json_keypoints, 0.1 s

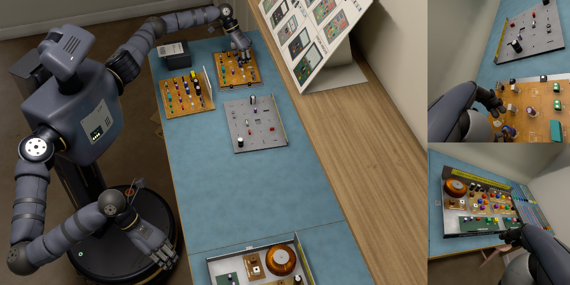R 544 -277 224, 0 0 -100, 100 0 0, 96, tips 15 -12 123, 21 106 124, 4 106 125, -13 107 122, -28 104 102. L 282 729 65, 0 0 -100, -96 29 0, 24, tips 15 -27 125, 24 -66 125, 7 -66 125, -10 -41 61, -22 -40 54. Base. Camera 1069 -729 1486, -35 53 -77, 87 50 -6
{"right": {"points": [543.8, -276.8, 344.5, 485.7, -276.9, 224.5, 601.7, -276.8, 224.5], "thumb": [15.0, -12.0, 123.1], "index": [21.1, 105.6, 124.2], "middle": [4.0, 106.3, 125.3], "ring": [-12.5, 106.7, 121.6], "little": [-28.1, 104.4, 102.2]}, "left": {"points": [281.6, 728.9, 185.2, 261.1, 735.0, 65.1, 303.0, 722.2, 65.3], "thumb": [15.0, -27.2, 124.8], "index": [23.9, -65.9, 125.4], "middle": [6.6, -66.1, 125.4], "ring": [-10.0, -41.1, 60.9], "little": [-21.7, -40.2, 54.4]}, "base": [0.0, 0.0, 0.000]}

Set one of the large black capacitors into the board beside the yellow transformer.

{"right": {"points": [544.0, -277.1, 344.2, 486.0, -277.1, 224.2, 602.0, -277.1, 224.2]}, "left": {"points": [306.3, 703.1, 197.0, 281.3, 714.6, 77.2, 330.1, 691.8, 76.9], "thumb": [15.0, -22.4, 124.8], "index": [23.9, -71.1, 125.4], "middle": [6.6, -71.9, 125.4], "ring": [-10.1, -40.9, 62.3], "little": [-21.5, -40.4, 56.8]}}
